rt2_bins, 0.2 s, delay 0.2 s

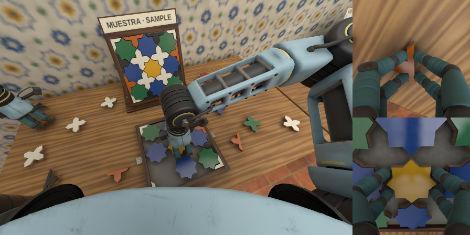R 270 -4 30, 0 0 -100, -94 -33 0, 59, tips 19 -38 131, 19 38 131, -19 38 131, -19 -37 131. L 371 551 18, 0 0 -100, -59 -81 0, 6, tips 19 10 131, 19 -12 130, -19 -11 131, -19 12 130. Base. Head 0 57. Camera 122 2 439, 54 0 -84, 0 -100 0

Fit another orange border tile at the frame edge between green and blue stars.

0 129 122 141 128 128 130 111 128 127 128 128 129 128 128 129 128 128 127 128 128 123 143 128 128 139 255 128 128 128 128 128 128 128 128 128 128 128 128 128 128 128 128 128
